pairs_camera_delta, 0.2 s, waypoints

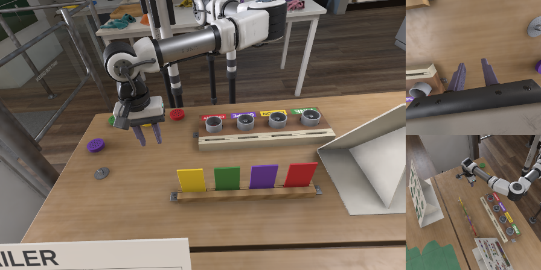R -142 13 593, 10 72 69, -99 15 -1, 34. Base. Camera 478, -9 -72 -68

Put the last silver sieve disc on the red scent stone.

position x=-52 y=+17 z=-6 rotation rx=+0.0 ry=+0.6 rz=+1.0 | base forward=+0 left=+0 turn_left=+0.0
